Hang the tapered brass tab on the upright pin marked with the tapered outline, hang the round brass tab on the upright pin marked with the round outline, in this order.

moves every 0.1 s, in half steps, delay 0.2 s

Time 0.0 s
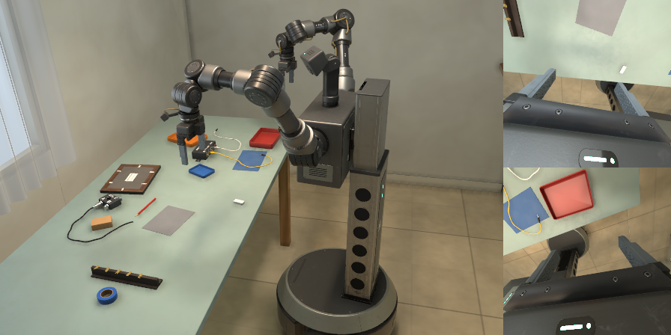C528 R531695815500600500538500592110e594627830 L442688625500600500538500592110e503623608

hold
R500496500 L500496500
R500488500e500488500 L500488500e500488500
R500476500e499476502 L500476500e501476498
R500466500e499464502 L500466500e499464498
R502456501e501458498 L500456500e499458502
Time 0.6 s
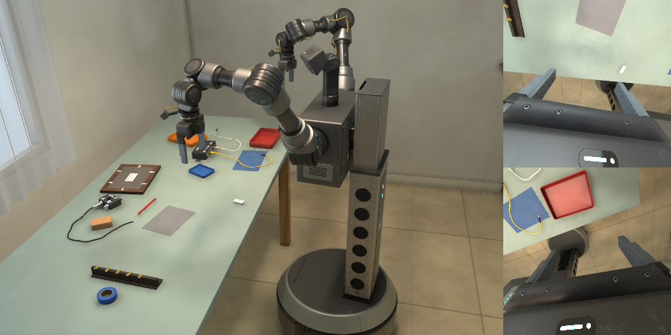C528 R531693815500600500538500592110e594626829 L442686625500600500538500592110e503622609

R502448501e502454492 L500446500e502454509
R500452500e502456494 L500450500e502456507
R500458500e500458500 L502458501e502458501
R500460500e499460502 L500462500e501460498
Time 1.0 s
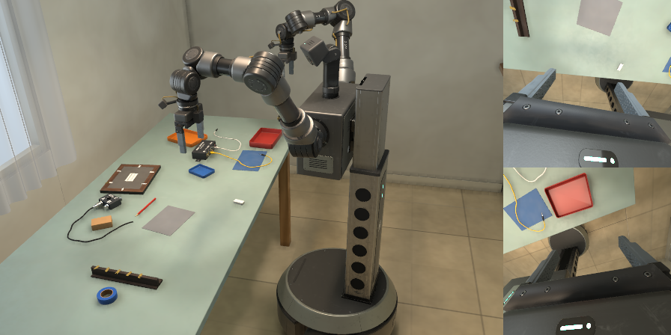C528 R531683815500600500538500592110e594617829 L442675625500600500538500592110e504613609

R500458500e500458500 L500458500e500458500
R500458500e500458500 L501458498e500458500
R500458500e500458500 L500458500e500458500
R500456500e500458500 L500456500e500458500
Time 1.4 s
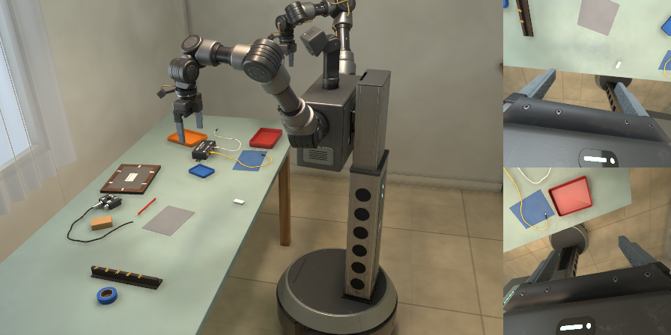C528 R531674815500600500538500592110e594608829 L442667625500600500538500592110e504604610

R500458500e500458500 L500456500e500458500
R500460500e500458500 L500460500e500458500
R500460500e499460502 L500462500e501460498
R500460500e500460500 L502460501e501460498
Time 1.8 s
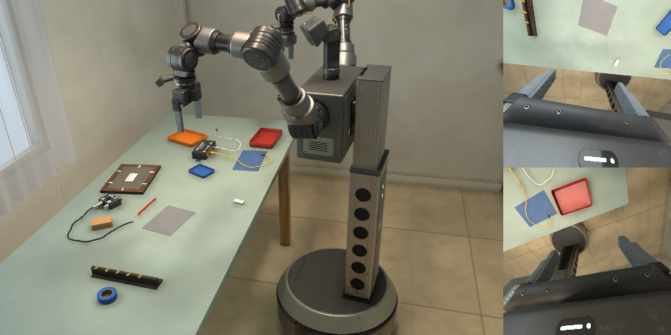C528 R531665815500600500538500592110e594599829 L442657625500600500538500592110e504595610

R500460500e500460500 L502460501e501460498
R500458500e500458500 L500458500e500458500
R500460500e499458502 L500460500e500458500
R500466500e498462506 L500466500e498462493
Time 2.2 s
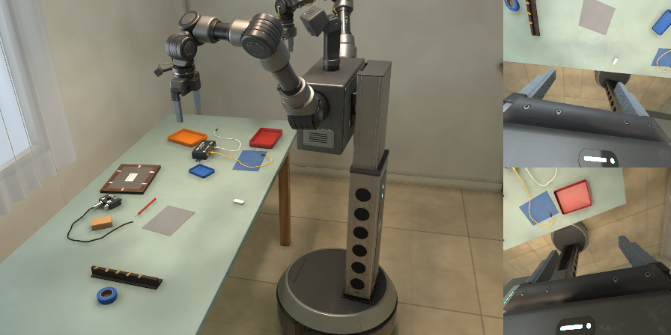C528 R531656815500600500538500592110e594590829 L442649625500600500538500592110e504586610

R502478501e500472508 L500478500e497472489
R500490500 L500490500
hold
hold
